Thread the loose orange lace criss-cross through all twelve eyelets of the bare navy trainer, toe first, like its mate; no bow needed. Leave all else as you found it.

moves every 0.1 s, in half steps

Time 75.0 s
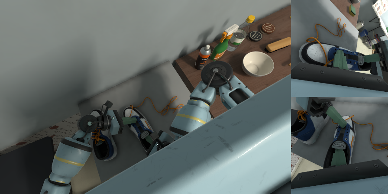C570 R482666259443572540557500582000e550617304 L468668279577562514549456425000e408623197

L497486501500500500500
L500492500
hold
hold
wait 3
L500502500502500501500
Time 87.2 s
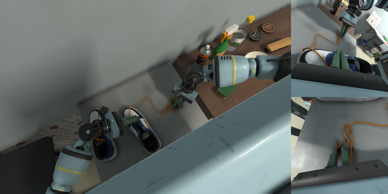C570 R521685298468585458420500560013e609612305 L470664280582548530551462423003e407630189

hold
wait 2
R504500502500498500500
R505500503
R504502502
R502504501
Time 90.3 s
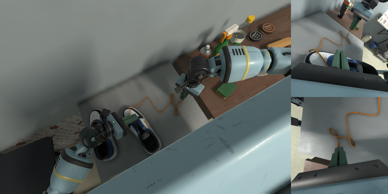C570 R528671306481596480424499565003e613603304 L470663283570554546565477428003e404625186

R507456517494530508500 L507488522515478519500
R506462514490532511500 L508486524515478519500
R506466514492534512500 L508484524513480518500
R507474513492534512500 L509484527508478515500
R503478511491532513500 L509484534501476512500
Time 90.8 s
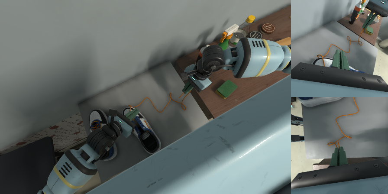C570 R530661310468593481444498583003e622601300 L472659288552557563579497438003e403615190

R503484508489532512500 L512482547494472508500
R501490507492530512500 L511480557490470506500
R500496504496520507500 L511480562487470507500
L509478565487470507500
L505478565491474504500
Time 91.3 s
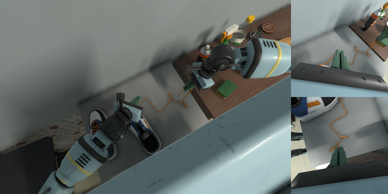C570 R530658312456588484465500594003e627601296 L475654302530565570592500461003e412614205

L498478564492480503500e541474555
Re500494500 L494476569495484502500
L494472573496486500500
L492474572496488500500
L489478569495488502500
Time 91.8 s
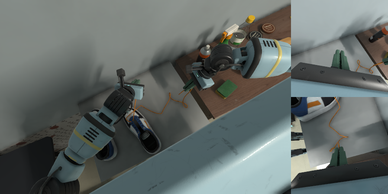C570 R530658312456588484465499594003e627600297 L473647323516570569597499478003e424608219

L489478562496488503500
L490484549497488501500
L492496529495488502500
L489512512492490503500
L482544500488494501500
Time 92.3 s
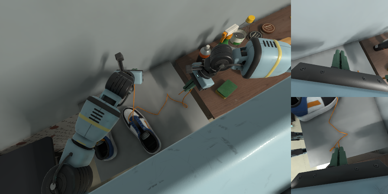C570 R530658312456589484465499594003e627600297 L471644334508573568599500487003e434604227

L473576491487496500500
L471598487486496502500
L472608488486496502500
L483602494490496502500
L492592498493496501500
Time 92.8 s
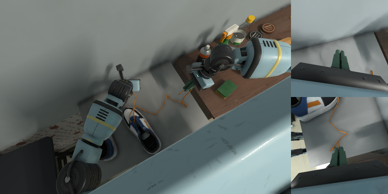C570 R530659312456589484465499594003e627600297 L464669331505581558600500492003e437615227

L498578504
L500568509500498500500
L499550515
L499532520500498500513
L502516514
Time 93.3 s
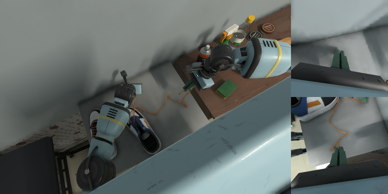C570 R530658312456589484465499594003e627600297 L463684334504582557600500493003e447623229

hold
hold
hold
hold
L499500502
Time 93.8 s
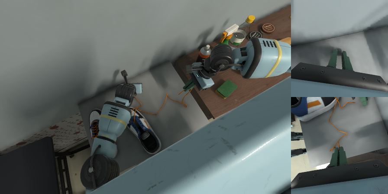C570 R530658312456588484465499594003e627600297 L463685335504582557600500494016e449623230

hold
hold
hold
hold
hold
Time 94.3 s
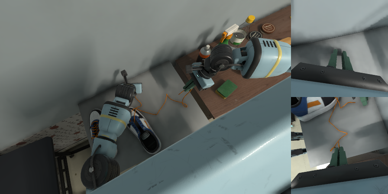C570 R530658312456588484465499594003e627600297 L463685335504582557600500494016e449623230

L500462487500500500484
L499426472
L497416458501496503500
R493498496500498500500 L505428446500492500500
R458498481500490500500 L511432436500490500500
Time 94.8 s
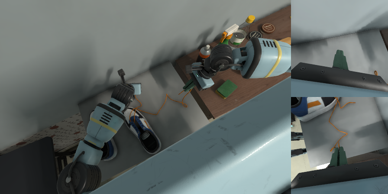C570 R530658312456588484465499594003e627600297 L464672329502582557600501496000e434615225

R420496463500482500500 L513434428500488500500e438458468
R402494454500476500500e410498548 L515440418500488500500
R404494455500476500500e406494544 L516448412500490500500
R409496458500476500500e405496536 L520454409500490500500
R413500460500476500500e408502529 L521466407498488499500
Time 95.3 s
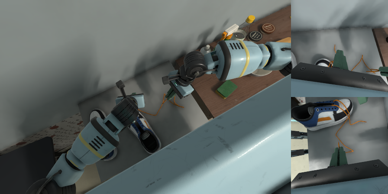C570 R509657301460589476448500586003e605600308 L468656308496581559600500506000e420607216

R414498462500478500500e405502523 L520476409500488500500
R416502466496478498500e406504517 L518490408502488501500
R420506472485482494500 L517498401505488503500
R422512478474488489500 L519502393510488503500
R422520485471490487500 L521508394510488503500
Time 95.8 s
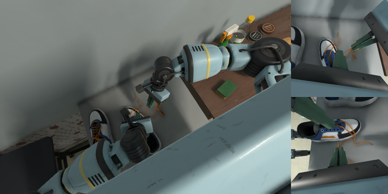C570 R485659292470587460433511573003e578603311 L474652280489578562598500517000e413606208

R427522489472490488500 L519510402510488503500
R455516495482494491500 L515514422510488503500e503520499
R485504499 L512520446508488502500e509522505
L512540468e511532505
L511558483502498501500e509540500
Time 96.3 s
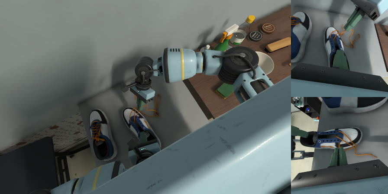C570 R474661290478582447430525567003e563607309 L478655262482573566597500526000e413613208

L504544493e505528498
L501514498
R500502500
hold
hold
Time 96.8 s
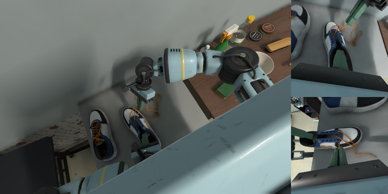C570 R475661290478582447431525568003e563607309 L479663260482572567596500526000e414617207

hold
hold
L497500501
hold
hold
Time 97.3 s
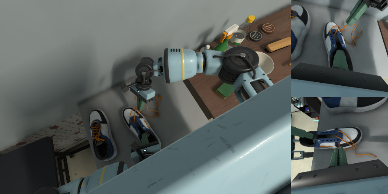C570 R475661290478582447431525568003e563607309 L479663261482572567596500526000e414617207

hold
hold
R498496504497488505500 L502512496
R495494509495474509500 L505522494
R495496509495468509500 L505526494
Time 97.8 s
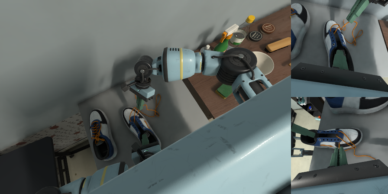C570 R474661291480580444424523561003e561608309 L479665260482572567596500526000e414618207

R495496506495468509500 L503524495
R494496504495468511500 L503520495
R493498501495468511500 L505514496
R491498500495470509500 L504510497
R490498502495470509500 L501504498
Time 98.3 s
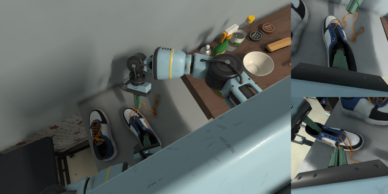C570 R472660292490576436408518535003e551611306 L480670259482572567596500526000e415622207

R490500502495468509500
R491502500495468509500
R491504500495468509500
R493506501495470509500
R496504500497482505500
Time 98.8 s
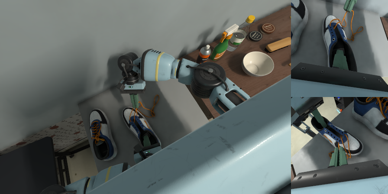C570 R470660293502573431401511508003e538612299 L480670259482572567596500526000e415622207

hold
R500500500
hold
hold
hold
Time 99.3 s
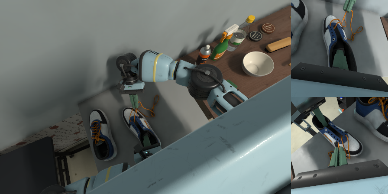C570 R470661293505572431401509503003e537612299 L480670259482572567597500526000e415622207

R496498498
R495496497
R493498496
R494502495
R496504495
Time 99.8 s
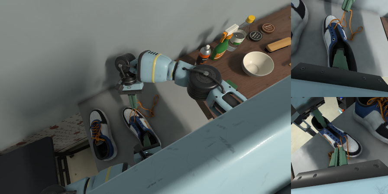C570 R468660292505572431401510503003e536612298 L480670259482572567597500526000e415622207

hold
hold
hold
hold
hold
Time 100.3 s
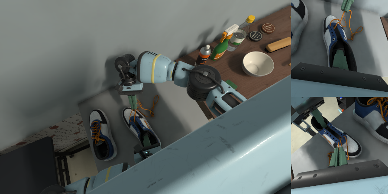C570 R468661291505572431401510503003e536612298 L480670259482572567597500526000e415622207

R500504500
R501506498
R502508496
R502506496
R501506494
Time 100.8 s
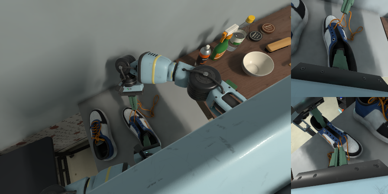C570 R468662291505572431401510503003e536613298 L480670259482572567597500526000e415622207

R499504493
hold
hold
hold
hold
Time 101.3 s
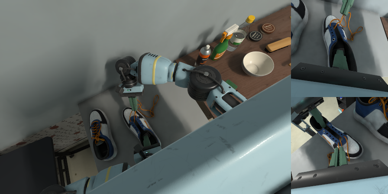C570 R468663290505572431401510503003e537613298 L480670259482572567597500526000e415622207

R498500499502498501500
R496506500503488499500
R491514500504476500500
R488516498511474501500
R486514497517480502500
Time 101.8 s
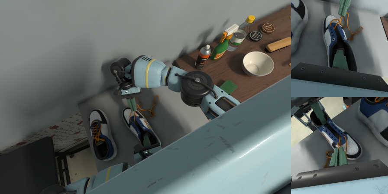C570 R467665290513575435401509490003e529613293 L480670259482572567597500526000e415622207

R492508498512488502500
hold
R501500503
hold
hold
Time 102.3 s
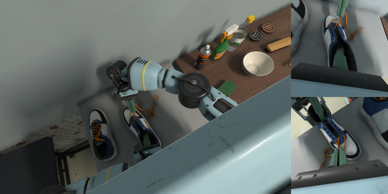C570 R466666290516579440401509486003e527612291 L480670259482572567597500526000e415622207

hold
hold
R500504496504496500500
R503506490510492503500
R504506488512490504500
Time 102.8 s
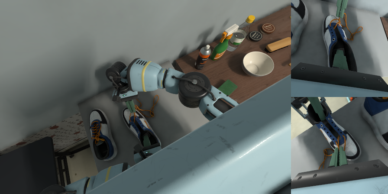C570 R466666289517580442402509484003e528612293 L480670259482572567597500526000e415622207

R505504491509490505500
R503504490507492504500
R503504490507492504500
R503504490506492501500
R505502491505492503500
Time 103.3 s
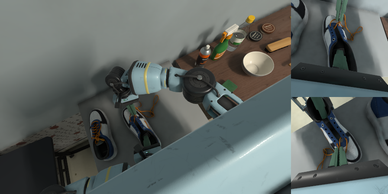C570 R467668286519585451403507476003e531611295 L480670259482572567597500526000e415622207

R503500490505494503500
R504500493504496502500
R502500492e503490504
R502500492500498500500e503492504
R503498495
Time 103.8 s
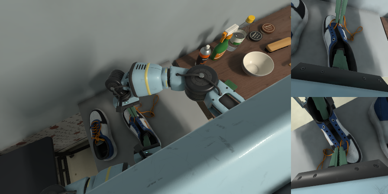C570 R468668284519587454404507472003e533609296 L480670259482572567597500526000e415622207

hold
R500498500
hold
hold
hold
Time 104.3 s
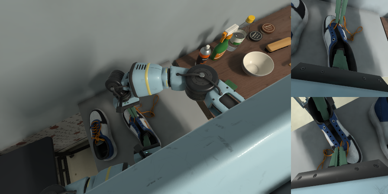C570 R468668283519587454404507472003e533609297 L480670259482572567597500526000e415622207

hold
hold
R497502505498504499500
R496502512496510498500
R496502516495512497500
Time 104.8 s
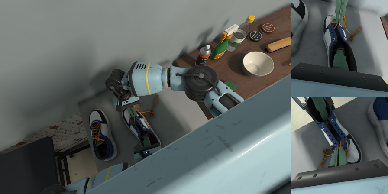C570 R467668284519586453404507474003e532610296 L480670259482572567597500526000e415622207

R495500518496514495500
R495500518496516495500
R498498517495518497500
R506496514496524495500
R511496510497526496500
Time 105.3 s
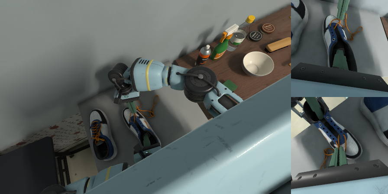C570 R467667289513583446401510491003e533611296 L480670259482572567597500526000e415622207

R510498503502522496500
R505500498505518498500
R504502493507512499500
R503502490507506499500
R501502489507502499500
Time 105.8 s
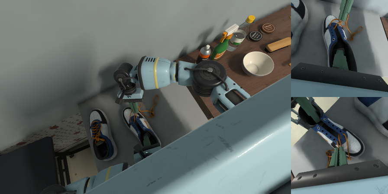C570 R469667288507585447401512506003e540610301 L480670259482572567597500526000e415622207

R500502491507500499500
R500502491
R500502491504498500500
R500502491
R500500491503500499500
